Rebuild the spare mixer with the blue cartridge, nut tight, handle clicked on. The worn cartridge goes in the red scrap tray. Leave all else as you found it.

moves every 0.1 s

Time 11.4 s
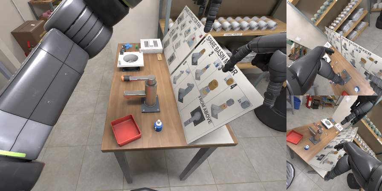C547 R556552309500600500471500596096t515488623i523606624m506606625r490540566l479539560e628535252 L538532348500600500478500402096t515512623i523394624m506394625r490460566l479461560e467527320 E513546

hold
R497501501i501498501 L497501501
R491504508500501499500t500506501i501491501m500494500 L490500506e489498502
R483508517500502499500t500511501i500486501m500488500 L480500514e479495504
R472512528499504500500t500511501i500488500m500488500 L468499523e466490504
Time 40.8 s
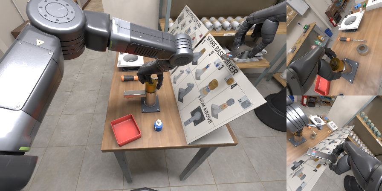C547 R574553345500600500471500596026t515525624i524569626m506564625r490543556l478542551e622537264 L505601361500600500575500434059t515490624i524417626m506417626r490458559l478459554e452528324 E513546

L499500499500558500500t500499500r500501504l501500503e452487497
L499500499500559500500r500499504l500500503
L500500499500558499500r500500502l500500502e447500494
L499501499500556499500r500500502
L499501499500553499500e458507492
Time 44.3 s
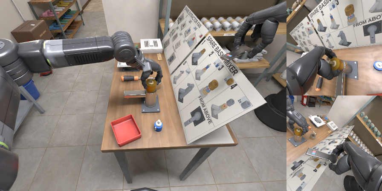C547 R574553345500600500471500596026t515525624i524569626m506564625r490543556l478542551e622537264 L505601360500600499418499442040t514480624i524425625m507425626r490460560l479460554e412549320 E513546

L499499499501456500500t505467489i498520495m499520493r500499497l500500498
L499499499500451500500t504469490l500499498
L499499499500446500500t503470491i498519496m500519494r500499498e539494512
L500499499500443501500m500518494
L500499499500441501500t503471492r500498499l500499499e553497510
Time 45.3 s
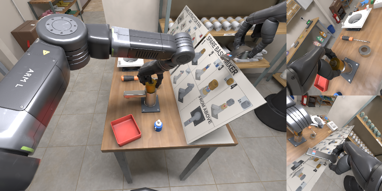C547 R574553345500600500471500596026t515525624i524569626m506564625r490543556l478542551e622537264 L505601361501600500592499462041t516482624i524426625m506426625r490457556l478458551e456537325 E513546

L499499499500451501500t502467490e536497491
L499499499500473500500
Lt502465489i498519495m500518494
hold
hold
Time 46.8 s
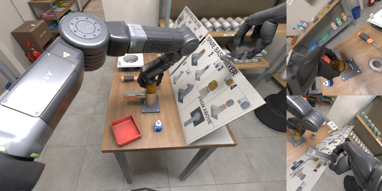C547 R574554345500600500471500596026t515525624i524569626m506564625r490543556l478542551e622537264 L505601361501600500600499507042t516483625i525426626m506426626r490457556l478458551e465537323 E513546

Li500499500m499499500
L499499499500502500500t500501500i500498500m500498500
L499500499500520500500t500501500i500498500m500497500
L499501500500543500500t500504500i499495500m500495500e479482501
L499501499500556500500t499507500i499492500m500493500r500503503l500501501
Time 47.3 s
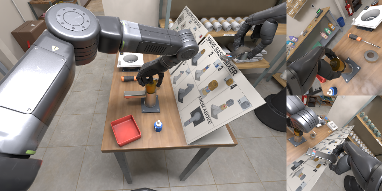C547 R574554345500600500471500596026t515525624i524569626m506564625r490543556l478542551e622537264 L505601361500600500594500465051t516487625i524422626m505422626r490457556l478458551e461533324 E513546

L499500498500559500500t499505500i499495500m501494500r500502506l501502505
L499500499500558500500t499501500r500501505l500502504e457484499
L499500499500559500500r500500503
L499500499500559499500r500500502l500501505e448494496
L499500499500558499500r500500502
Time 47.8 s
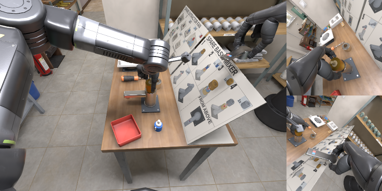C547 R574553345500600500471500596026t515525624i524569626m506564625r490543556l478542551e622537264 L505600361500600500520500402057t515490625i523418626m506417626r490459562l478461556e437525323 E513546

L499501499500556499500r500500502e451503492
L499501499500554499500r500500502
L499500499500546499500r500500502e470503492
L499500500500538499500r500500502
L500500501500534499500
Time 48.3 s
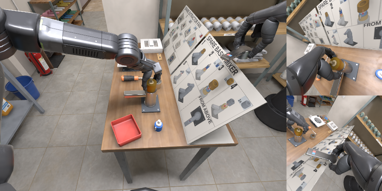C547 R574553345500600500471500596026t515525624i524569626m506564625r490543556l478542551e622537264 L505600360499600500430500429057t515489625i523418626m506417626r490459565l478461559e418527319 E513546

L500501501500532499500
L500500501500532499500e488528503
L499501500500533500500
L498501500500534500500
L499501499500536500500
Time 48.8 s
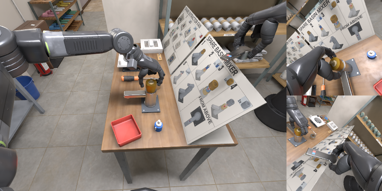C547 R574553345500600500471500596026t515525624i524569626m506564625r490543556l478542551e622537264 L505600361500600500403500476057t515489625i523418626m506417626r490459566l478461559e414541320 E513546

L500501499500541500500
L500501499500546500500
L500501500501552500500e541514512
L500501499501557500500
L501500499500559500500
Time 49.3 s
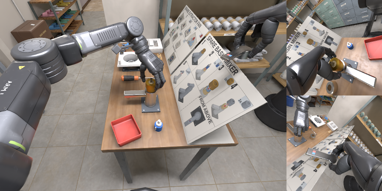C547 R574553345500600500471500596026t515525624i524569626m506564625r490543556l478542551e622537264 L505600360501600500428500570057t515489625i523418626m506417626r490459566l478461559e432551326 E513546

L501500499500557501500e571499503
L500500499501539501500
L499499499501516501500
hold
hold
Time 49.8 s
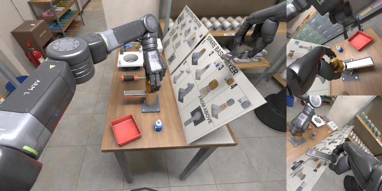C547 R574553345500600500471500596026t515525624i524569626m506564625r490543556l478542551e622537264 L505600360501600500467501594057t515489625i523418626m506417626r490459566l478461559e451551327 E513546

hold
hold
L500501499
L500502499
hold
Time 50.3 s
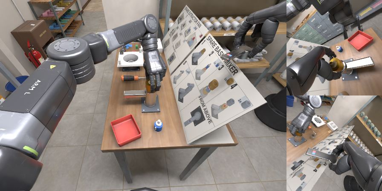C547 R574553345500600500471500596026t515525624i524569626m506564625r490543556l478542551e622537264 L505601360500600500467500594057t515489625i523418626m506417626r490459566l478461559e452551327 E513546

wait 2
Lt500496500i500504500m500505500
Lt500490500i500510500m500511500
Lt500489500i500512500m500513500
L499500499500496500500t500490500i500505500m500506500
L499500500500476500500t500500499m500502499
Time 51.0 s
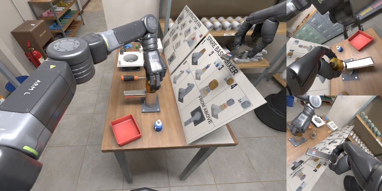C547 R574553345500600500471500596026t515525624i524569626m506564625r490543556l478542551e622537264 L505600360500600500464500593044t515484625i524426626m506425627r490459566l478461559e451551327 E513546

L499500500500453500500t501484497i499508498m500509497r500500499l501499499e444499500
L498500499500443500500t504469492i498517496m499516494r500500497l501499497
L498499499500441499500t505459486i498522494m499521492e435492490
L498499499500445499500t506461486r500500497
L499499499500449499500t506460485i497524493m500523491r500500497l500500498
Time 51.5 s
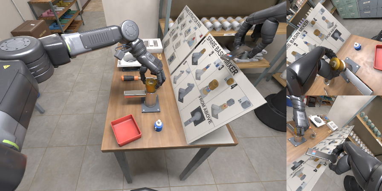C547 R574553345500600500471500596026t515525624i524569626m506564625r490543556l478542551e622537264 L505601361499600500403499524040t514481624i525426626m505426625r490459563l479460557e422548324 E513546

L499499499501455499500m500523492l500500498e472473488
L499499498501462499500t506462486i497523493m500522492r500500497l501499498
L499499498500465499500t505465488i497522494m500521493r500500497l501499498e495466492
L499499499500466499500t505469491i497519495m500519494l500499498
L499499498500468500500t505471492m499518494r499499497l500500498e505473495
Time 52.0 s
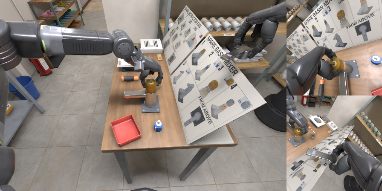C547 R574553345500600500471500596026t515525624i524569626m506564625r490543556l478542551e622537264 L505601361500600500409500459040t514481624i525426626m507426626r491459559l479460554e415533319 E513546

L499499498500468500500t505473493i497517496m499517495l500500498e505490499
L499499498500467500500t504474494m500516495l500499498e506503503
L499499498501465500500t504475494i498516496r500499499
L499500498500459501500t504474493i497517496m500516495r500498499
L499500498500453501500t504471492i497518495m499517494
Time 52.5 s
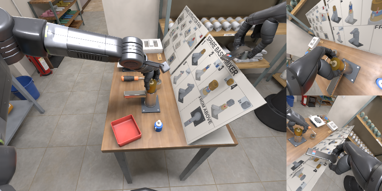C547 R574553345500600500471500596026t515525624i524569626m506564625r490543556l478542551e622537264 L505601361500600499458500409041t516481624i525426626m507426626r490458556l478458551e420531320 E513546

L500499498500447501500t504468491i497520495m499519494e544491508
L499499498500443500500t504465489i497522494m500520493
L499499498501441501500t503464488e553500506
L500499499500440501500e554505504
L500499499500440501500t502465489
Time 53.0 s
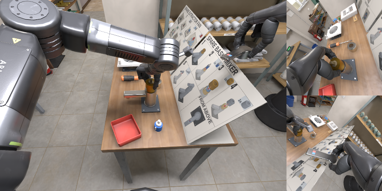C547 R574553345500600500471500596026t515525624i524569626m506564625r490543556l478542551e622537264 L505600361501600500548499412041t517482624i524426625m506427626r490457556l478458551e445529324 E513546

L499499499500440501500m499518493e547514500
L499500498500440501500t502466490i498520495m499518494e543513497
L500499498500442501500t502467490i498519495m500516494e540510494
L500492499500461501500t501468491m501516495e528502494
L499481499500484500500t501469492i498518496m501515495e512491496
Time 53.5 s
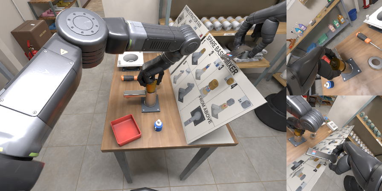C547 R574553345500600500471500596026t515525624i524569626m506564625r490543556l478542551e622537264 L505599360500600500600500504041t516482624i524427625m506427625r490457556l478458551e466534323 E513546

L498471498500498500500t501470492e502477493
L497466496500502500500i498517496e499471491
L493471485500506500500t502471492i498516496m500514495e487470493
L487482472500511500500t502472493e475467493
Rt506536486i496473489m500490496 L484495459500518500500m499514496e469466491
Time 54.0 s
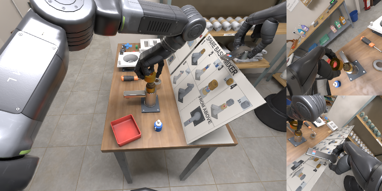C547 R574553345500600500471500596026t515525624i524569626m506564625r490543556l478542551e622537264 L503585354500600501600500498041t516483625i525427626m507427626r490457556l478458551e461520319 E513546

L484506450499526500500e469473492
L495518452499534500500
L509527460500540500500
Rt501536486m500492497 L522533475500544500500e505512506
L532535490499546500500e511519508
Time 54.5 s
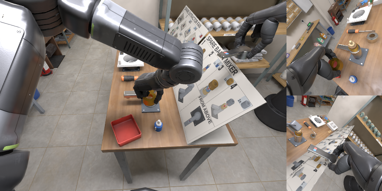C547 R574553345500600500471500596026t519524624i521569625m506562624r490543556l478542551e622537264 L504595333500600501578500437041t515483625i525427626m506427626r490457556l478458551e453515318 E513546

L537537502499544500500e513523509
L539539509500542500500e509534513
Rt500536486m501492496 L536540513500535500500e506541514
L532543515500527499500e507545512
Re500499500 L522542512501517499500e505544510
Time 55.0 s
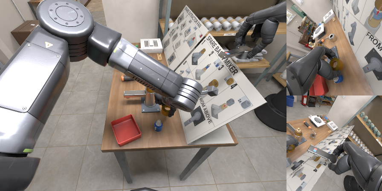C547 R574553345500600500471500596027t517524624i521569625m506563625r490543556l478542551e622537264 L524616337499600499518499402041t515483625i525427626m506427626r490457556l478458551e459533324 E513546

Rt500536486 L511540507501510499500e502541507
L504532504501505499500e497536505
L500523502e497526503
L498512501
Rt500536486m501491496 L499504500
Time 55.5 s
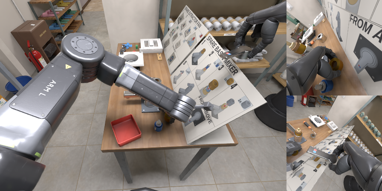C547 R574553345500600500471500596027t516524624i521569625m506563625r490543556l478542551e622537264 L527631340500600500508500400041t515483625i525427626m506427626r490457556l478458551e459549326 E513546

hold
hold
Lt501475494i497514497m501512496
Rt507535487 Lt500489499i499506499m500505499
Lt500501500i500499500m499500500
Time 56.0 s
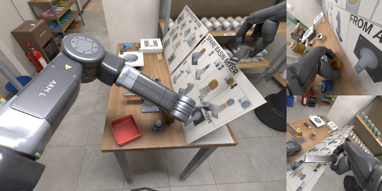C547 R574553345500600500471500596025t509525623i520568625m507564625r490543556l478542551e622537264 L527631340500600500509500400041t515483625i524427626m506427626r490457556l478458551e459549326 E513546

Lt500501500m499499500
Rt509535487m499490496 Lt500501500i500498500m500498500
L499499499t500501500i500498500m500498500
L499488500t500503500i500495500m500495500
L499473500t500507500i500491500m500491500r500501502l500501501
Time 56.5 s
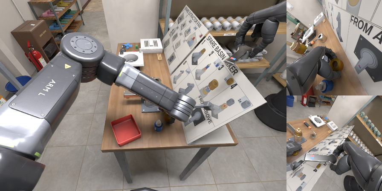C547 R574553345500600500471500596026t511525624i520568625m506563624r490543556l478542551e622537264 L527629340500600500509500400048t515486625i524423626m505424626r490457556l478458551e458548326 E513546

L497456501500502500500i500491500m501491500r500502506l501502505e488472499
Re500500500 L495445503500504500500t500504500r500502505l500502504e483464497
L491441507500506500500m501498499r500502504e475463496
L486441512499508500500t500499500i499500500r500502503l501502503e469466494
L478446520500510500500r500501503
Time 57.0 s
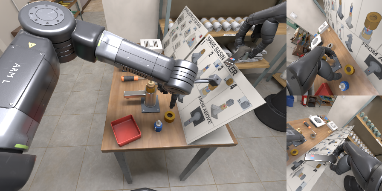C547 R574553345500600500471500596026t511525624i520568625m506563624r490543556l478542551e622537264 L523600343500600500500500400062t515492625i524415626m506415625r490460562l478461555e447530325 E513546

L470455527500510500500
Rt509536487 L465468533500509500500r500500502l500500501
L464486534500506500500r500500502l500499501
L472510526500504500500e472508497
L483530515r500499501l500499501
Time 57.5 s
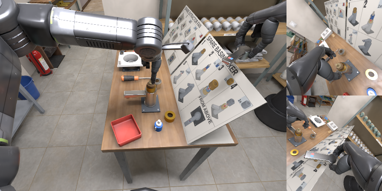C547 R574553345500600500471500596026t514525624i520568625m506563624r490543556l478542551e623537264 L507588359500600500486500401061t515491625i524415626m506415625r490461565l479462558e426527321 E513546

L494535505500501500500
L499530500l500500501
Rt505536486i501474490 L499518499l500500501
hold
hold
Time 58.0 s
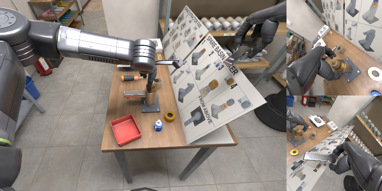C547 R574553345500600500471500596025t514525624i522568625m506562624r490543556l478542551e622537264 L505600360500600500485500401061t515491625i524415626m506415625r490460566l479461559e425534323 E513546

hold
Lt500498500i500502500m500503500
Rt509535486 Lt500493500i500508500m500508500
Lt500489500i500511500m500512500
Lt500489500i500511500m500512500
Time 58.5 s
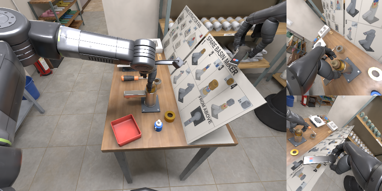C547 R574553345500600500471500596024t512526624i525567625m506562624r490543556l478542551e622537264 L505600361500600500485500401049t515486625i524422626m506422625r490460566l479461560e425534323 E513546

Rt510535486 Lt500490500i500513500m500512500
Lt500490500i500513500m500512500
Lt500489500i500507500m500505500
Rt509535486i495474489m500494498 Lt500498499i500503499m500501499
Lt501491497i499505498m500503498r500500498l500499498
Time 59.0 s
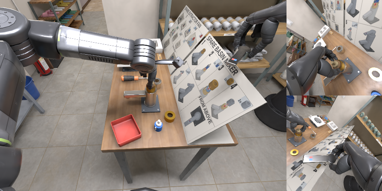C547 R574553345500600500471500596023t513526624i526567625m506560624r490543556l478542551e622537264 L505600361500600500485500401030t515476626i524432627m507432626r490460566l479461560e425534323 E513546

L500499498t501485495i498509497m499507497r500500497l501500497
L500488499t501484495m499508497l501499497
Rt510535486m499496498 L499476498500501500500t501483496i499512497m499510497r500500497l501499497
L494471491500506500500m500510497r500500497e487484492
L488476483500513500500l500500498e476485488
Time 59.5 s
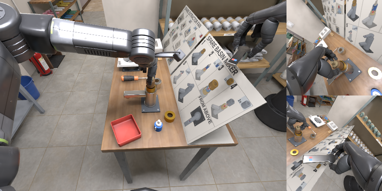C547 R574553345500600500471500596022t514526624i527568625m506559623r490543556l478542551e622537264 L504592359500600500481500402028t515476624i524433626m506434625r490460562l479460555e422530321 E513546

Ri493472489m500498500 L480489472500525500500i498510497m500508497r500500497l500500498
L473504463500536500500
L474511464500542500500t502481495r500499497l500499498
Rt506537485i497467487m500495499 L478514469499544500500
L482515474499543500500e467516481
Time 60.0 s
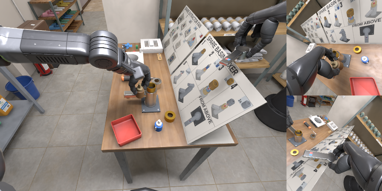C547 R574553345500600500471500596021t519528624i521570626m506557623r490543556l478542551e623537264 L493593342499600500426500433028t515476624i524433625m506434625r490459558l479459553e398535310 E513546

L485515477500542499500t502482495r499499498l500499498e476516485
Rt501536485 L485515478500541499500e484519490
Rt499535485m501498499 L484519477499541500500e487532493
L482522475499542500500r500498499e490537496
Rt497535484 L481531474499540500500e494529497
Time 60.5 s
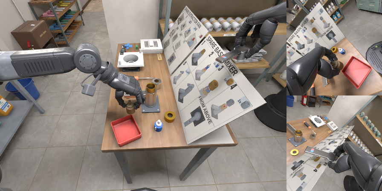C547 R574553345500600500471500596020t521529624i519570626m506556624r490543556l478542551e623537264 L484602330500600501400500505028t515476624i524433625m506434625r490458556l478458551e389548305 E513546

L481540473499536500500e497522498
L487542480500525500500e500518500
Rt497535485 L493541490500513500500e503517502
L498534497e505514503
L500526499e503509502
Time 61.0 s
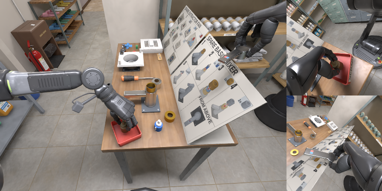C547 R574553345500600500471500596001t514541621i519558623m506556623r490543556l478542551e622537264 L478622321500600500410500543028t515476624i524433625m506434625r490457556l478458551e389558305 E513546

Rt505526487i501483495m499487493 L500515500500500500500
Rt506518491i501490497m499488493
Rt502488506i504509504m500505503r500497510l501498509
Ri502506502m501507503r500498507l501498506
hold
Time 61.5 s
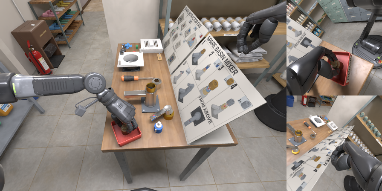C547 R574553345500600500471500596002t515540623i523558624m506557624r490540563l479539557e622537264 L478626322500600500410500543028t515476624i524433625m506434625r490457556l478458551e390559305 E513546

Ri501502501r500500502l500500502
Rr500500502
Rt500499500
Rr500500502l500500501
hold
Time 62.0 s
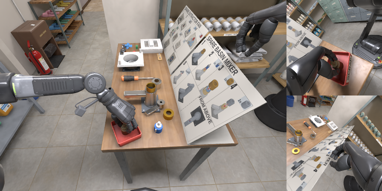C547 R574553345500600500471500596010t515535625i524560625m506559625r490541565l479539559e622537264 L478626322500600500410500543028t515476624i524433625m506434625r490457556l478458551e390559305 E513546

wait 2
Lt502483496i499509498
Lt501492499i500504499m500504499
Lt500501500i500499500m500499500
hold
Lt500501500i500498500m500498500
Lt500502500i500498500m500498500
L500499499t500503500i500497500m500497500
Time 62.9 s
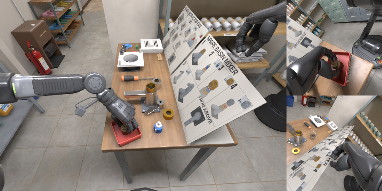C547 R574553345500600500471500596010t515534624i524560625m506559625r490541566l478539559e622537264 L478626322500600500410500543034t515479624i524430626m506431625r490457556l478458551e390559305 E513546

L500488499t500509500i500490500m500490500r500501502l500501501
L500474500500497500500t500513500i500486500m500485500r500502506l501502505
L502460503500484500500t500516500i500483500m500482500r500502504l500502504
L505453507500470500500t500514500i500485500m500485500r500502507l501502504
L507458510500462500500t500508500l501502503e489478489
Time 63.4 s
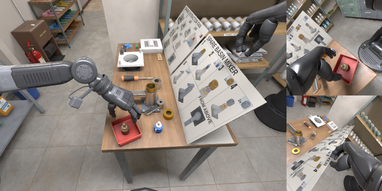C547 R574553345500600500471500596010t515534624i524560625m506559625r490541566l478539559e623537264 L480607324500600500401500513073t515497625i524410626m506410625r490460562l479461555e386553302 E513546

L510468512500459500500r500501505
L512478513500460500500r500500502l500500502
L514486512500461499500m500499500r500500502
L515492511500461500500
L517495510500460500500l500500501
